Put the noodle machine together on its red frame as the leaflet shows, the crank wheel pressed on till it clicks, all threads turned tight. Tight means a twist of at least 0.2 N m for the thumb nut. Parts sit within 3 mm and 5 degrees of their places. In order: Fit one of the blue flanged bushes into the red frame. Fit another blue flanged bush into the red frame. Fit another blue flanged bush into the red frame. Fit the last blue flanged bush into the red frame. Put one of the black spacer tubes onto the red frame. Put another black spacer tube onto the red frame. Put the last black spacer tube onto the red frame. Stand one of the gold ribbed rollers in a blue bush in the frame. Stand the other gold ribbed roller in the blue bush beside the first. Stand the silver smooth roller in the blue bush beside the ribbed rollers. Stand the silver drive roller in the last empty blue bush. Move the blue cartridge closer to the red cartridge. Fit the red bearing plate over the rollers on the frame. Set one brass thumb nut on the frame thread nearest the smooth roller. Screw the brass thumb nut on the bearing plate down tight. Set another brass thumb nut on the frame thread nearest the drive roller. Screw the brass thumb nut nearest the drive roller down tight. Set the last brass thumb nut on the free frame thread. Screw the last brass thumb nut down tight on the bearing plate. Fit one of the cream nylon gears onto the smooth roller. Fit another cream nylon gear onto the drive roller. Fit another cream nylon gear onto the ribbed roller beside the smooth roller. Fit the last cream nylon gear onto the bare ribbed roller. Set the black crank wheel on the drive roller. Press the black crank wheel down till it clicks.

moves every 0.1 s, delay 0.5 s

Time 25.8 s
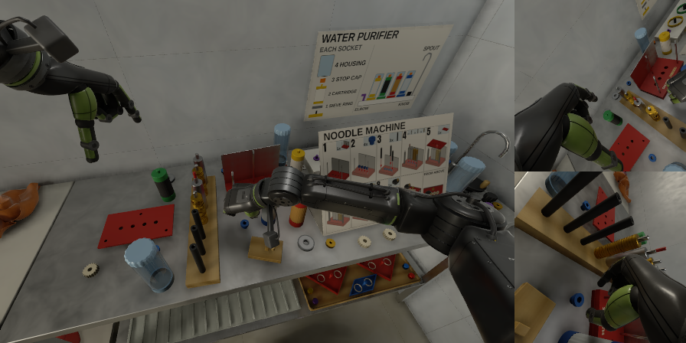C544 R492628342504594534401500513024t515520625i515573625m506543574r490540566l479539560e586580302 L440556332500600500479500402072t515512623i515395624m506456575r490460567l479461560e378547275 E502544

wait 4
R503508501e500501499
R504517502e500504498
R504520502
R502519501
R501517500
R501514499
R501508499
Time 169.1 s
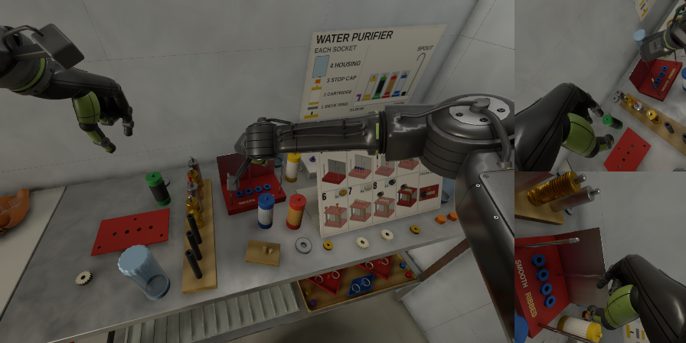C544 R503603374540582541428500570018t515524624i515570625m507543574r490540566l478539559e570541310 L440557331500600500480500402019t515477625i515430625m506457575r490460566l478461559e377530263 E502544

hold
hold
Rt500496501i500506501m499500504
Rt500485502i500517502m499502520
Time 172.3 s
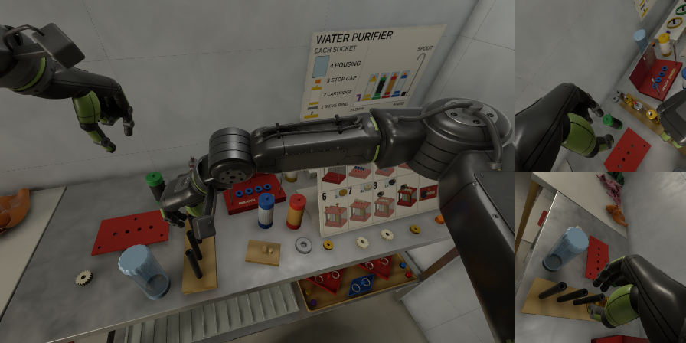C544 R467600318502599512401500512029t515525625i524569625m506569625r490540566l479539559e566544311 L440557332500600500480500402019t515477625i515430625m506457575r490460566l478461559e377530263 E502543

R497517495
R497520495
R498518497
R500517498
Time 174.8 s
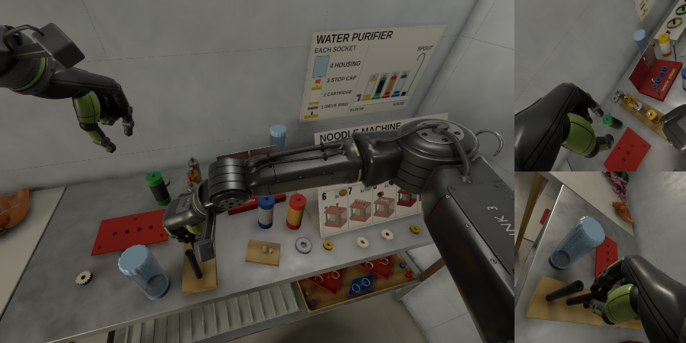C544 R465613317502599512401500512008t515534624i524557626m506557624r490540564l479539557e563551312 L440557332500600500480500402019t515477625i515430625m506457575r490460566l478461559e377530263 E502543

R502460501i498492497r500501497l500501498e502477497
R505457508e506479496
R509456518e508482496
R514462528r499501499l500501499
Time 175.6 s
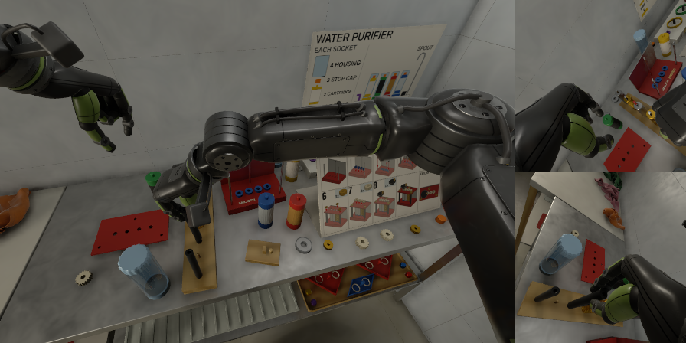C544 R466591320501599513401500512007t515534624i524556626m506556625r490541557l479541552e565540311 L440557332500600500480500402019t515477625i515430625m506457575r490460566l478461559e377530263 E502544

R519478540t503512496e497498500
R520480540t502513496i498491497m500496498e495497500
R518484537t502512496m500497498e491499501
R513501525t502513496i498490496m500496498e494505502
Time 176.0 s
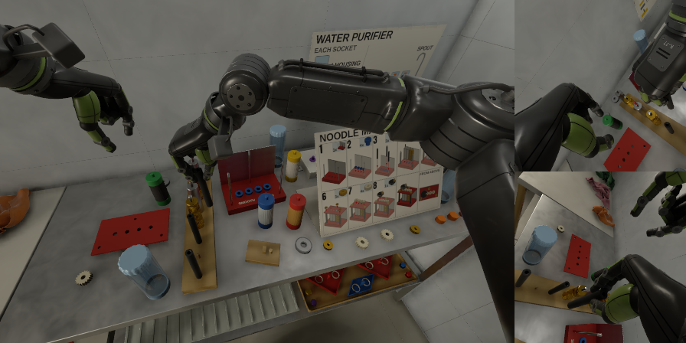C544 R473579335501599512401500512007t515534624i524556626m506556625r490542557l478541552e569538310 L440557332500600500480500402019t515477625i515430625m506457575r490460566l478461559e377530263 E502543

R507516512t502511496i499491496
R503514503t502510497m499497499
Ri498492497
R501499498
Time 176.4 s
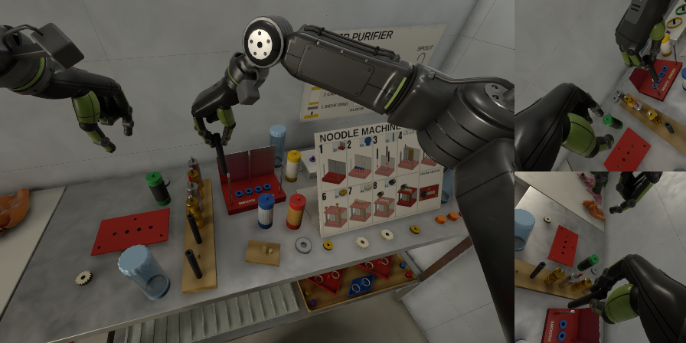C544 R481570353501599512401500512007t515535624i524557626m506556625r490543556l478541551e569538310 L440557332500600500480500402019t515477625i515430625m506457575r490460566l478461559e377530263 E502543

hold
hold
hold
R500500500499500501500
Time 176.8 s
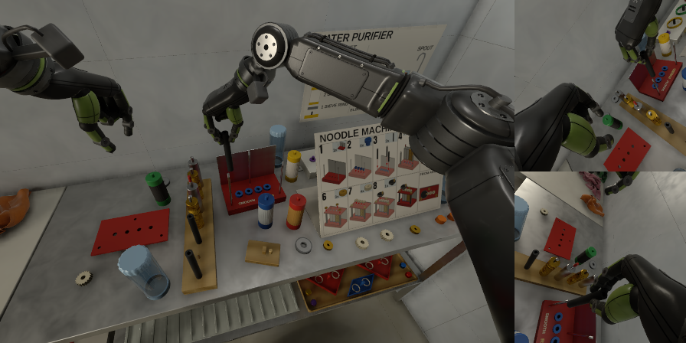C544 R484575358501599512401500511007t515534624i524556625m506556624r490543556l478541551e568540310 L440557331500600500480500402019t515477625i515430625m506457575r490460566l478461559e377530263 E502543

R500501500498500502500
R499501500498500503500
R499500500498500503500
hold
R501499499
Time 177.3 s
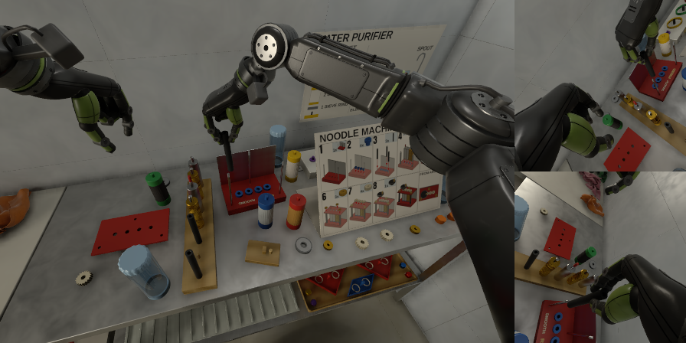C544 R484575358501599512401500512007t515534624i524556626m505556624r490543556l478541551e568540310 L440557331500600500480500402019t515477625i515430625m506457575r490460566l478461559e377530263 E502543

hold
hold
hold
hold
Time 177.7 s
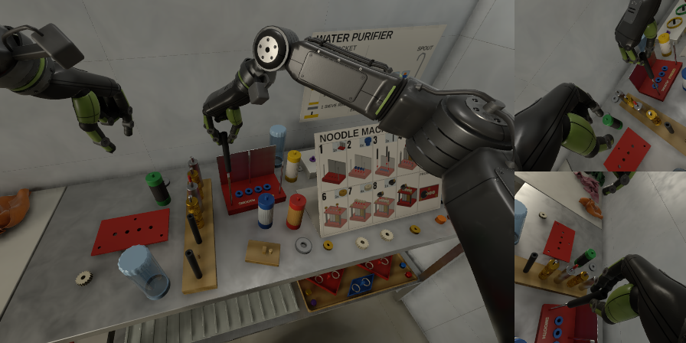C544 R483575359498600509401497512007t515534624i524556626m505556624r490543556l478541551e568542311 L440557331500600500480500402019t515477625i515430625m506457575r490460566l478461559e377530263 E502543

R501499498
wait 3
R501501498
R501503497
R501504498
R502504499
R502508499
R501511499
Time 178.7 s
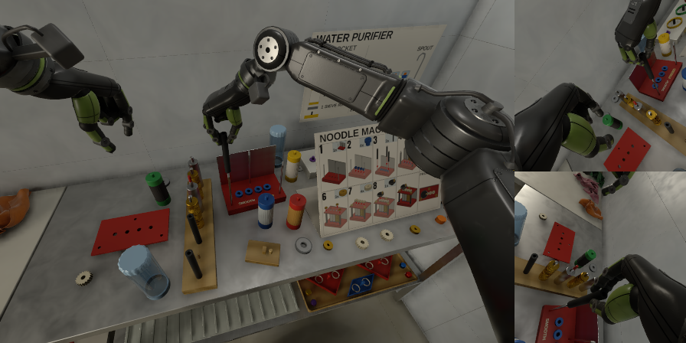C544 R483576359498600509401497512007t515534624i524556626m505556624r490543556l478541551e567543311 L440557331500600500480500402019t515477625i515430625m506457575r490460566l478461559e377530263 E502543

R501507498
R501501498
hold
hold
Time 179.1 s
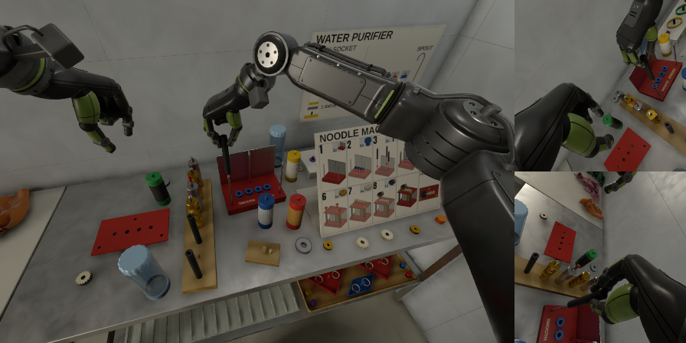C544 R483578358498600509401497512007t515534624i524556626m505556624r490543556l478541551e568544311 L440557331500600500480500402019t515477625i515430625m506457575r490460566l478461559e377530263 E502543

R501513499
R501527499
R501536499e503517500
R501537499
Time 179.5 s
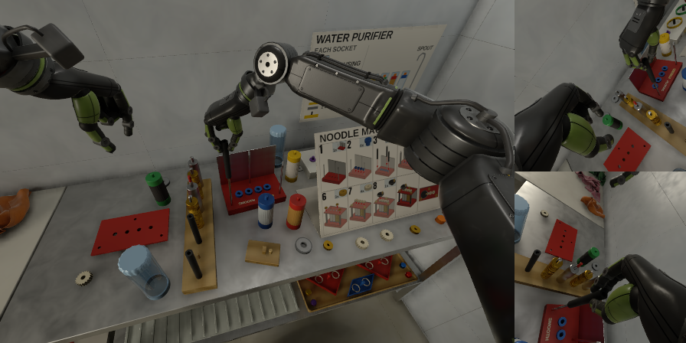C544 R483581358498600509401497512007t515534624i524556626m505556624r490543556l478541551e569546311 L440557331500600500480500402019t515477625i515430625m506457575r490460566l478461559e377530263 E502543

R501538498
R501537498
R501531499
R501525499
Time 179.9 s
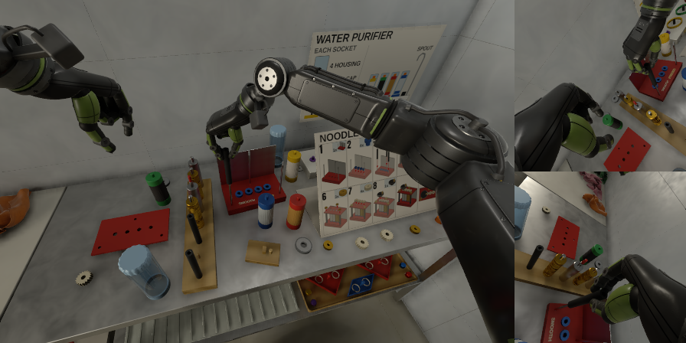C544 R483589358498600509401497512007t515534624i524556626m505556624r490543556l478541551e569549311 L440557332500600500480500402019t515477625i515430625m506457575r490460566l478461559e377530263 E502543

R501518499t502512496i498490496
R501511499t502510497i498491497m501498499e498504500
R501505498
hold
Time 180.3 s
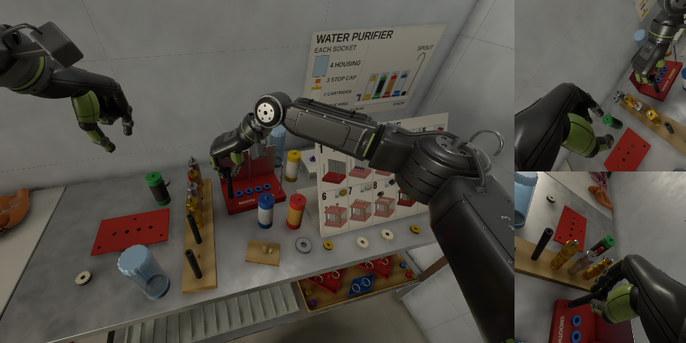C544 R483605358498600509401497511007t515534624i524556626m505556624r490543556l478541551e570557311 L440557331500600500480500402019t515477625i515430625m506457575r490460566l478461559e377530263 E502543

R501500499
Rt503512496i498490496m499496498
Rt503514496i498489496
Rt503515495m500495498
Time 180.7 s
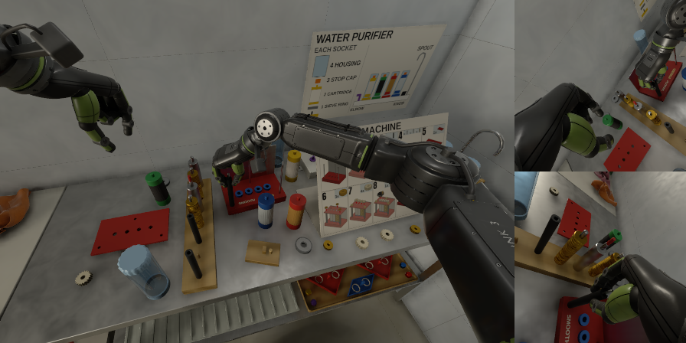C544 R483612358498600509401497511007t515534624i524556626m506556625r490543556l478541551e570562311 L440557331500600500480500402019t515477625i515430625m506457575r490460566l478461559e377530263 E502543

Lt500503501i500495501m500500504
Lt500514502i500483502m499495522
Lt500525500i506472500m498473542
Lt501528498i508473498m498446543
Lt501522497i506485498m499449526
Li504492498m502471507
Lt500504499m502484500
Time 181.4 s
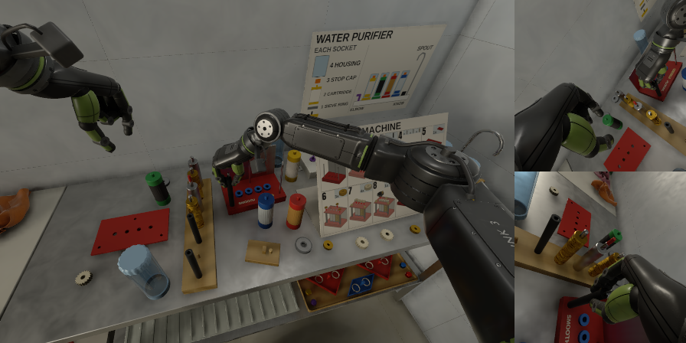C544 R483612359498600509401497511007t515535624i524556626m506556624r490543556l478541551e569561311 L440557332500600500480500402020t515478625i515428626m506457576r490460566l478461559e377530263 E502543

Li501498499
Rt502511497i498491497m499497499 Lt500495501i500506501m501507500
Rt501504499i499497499m500499500 Lt500488501i500514501
Rt500499500i500501500m500501500 Lt500485501i500514501m500511500
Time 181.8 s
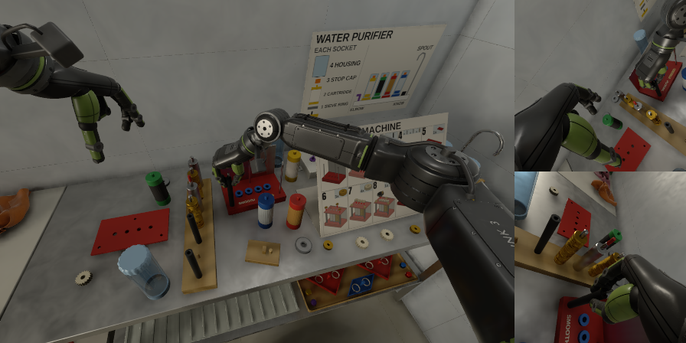C544 R483612359498600509401497512007t515535624i524556626m506556624r490543556l478541551e569561311 L440557332500600500480500402090t515508624i522397625m504410625r490460566l478461559e377530263 E502543

Rt500497500i500503500m501503500 Lt499487500i500511500m500511500
Rt500495500i500505500m500505500 Lt499488500i500511500m500512500
Rt500493500i500510499m500509500r500498504l500499502 Lt500487500i500511500m500512500
Rt500497500i500507499r500499503l500498505 Lt500488500i500511500m500512500
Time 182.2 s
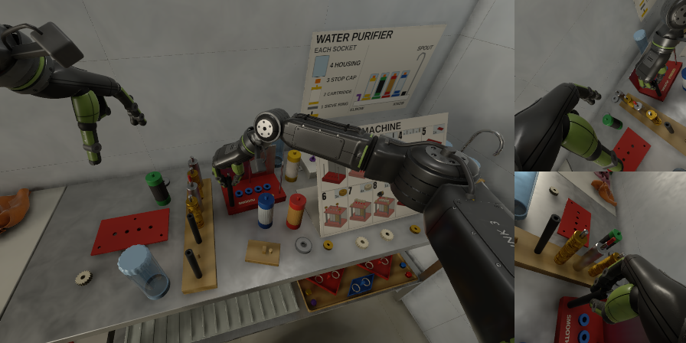C544 R483612359498600509401497512007t515535624i524556626m506556624r490543556l478541551e569561311 L440557332500600500480500402096t515511623i524397625m506398626r490460566l478461559e377530263 E502543

Rm500504500r500498507l500499504 Lt500490500i500512500m500513500
Ri500500501r500500504 Lt500491500i500506500m500506500
Ri500499500r500500504l501500502 Lt500496500i500506500m500505500
Rr500500502 Lt500497500
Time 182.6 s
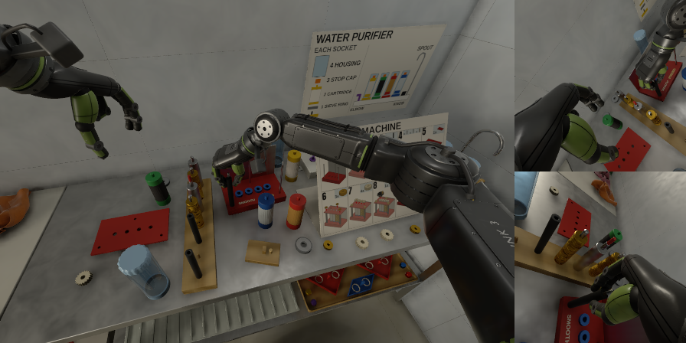C544 R483613358498600509401497511013t515531624i524559626m507559625r490543556l478541551e569562311 L440557332500600500480500402064t515493624i524414626m506414626r490460566l478461559e377530263 E502543

Rr500500502l500500502 Lm500503499
Rr500500502l500500502 L502499499500501500500t501491498i499506499m500505498r500500498l501500499
L507502498501507501500t500498500i500501500m500500499r499500500l501500500
R501496498r500499501 L513508497501514502500i500499500m500499500r500500501
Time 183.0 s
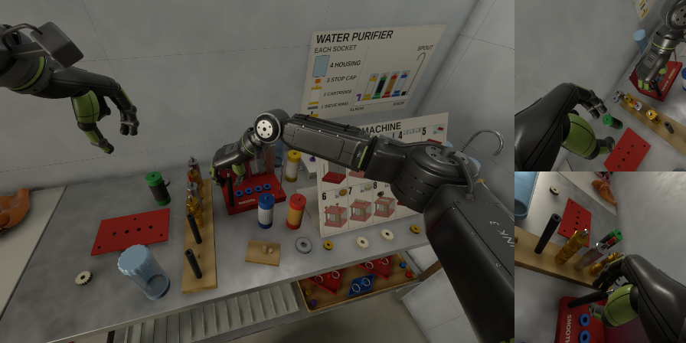C544 R483613358498600509401497511023t515528624i524566625m506566625r490541562l478540556e569562311 L440557331500600500480500402037t515480625i524428626m506429626r490460566l478461559e377530263 E502543

R501485498l501499501 L517520497502518502500m500498501r500500501
R501471499 L519531497502519502500
R501463499500501500500 L519537497502519503500
R502460499499503500500 L518539497502519503500e500509506
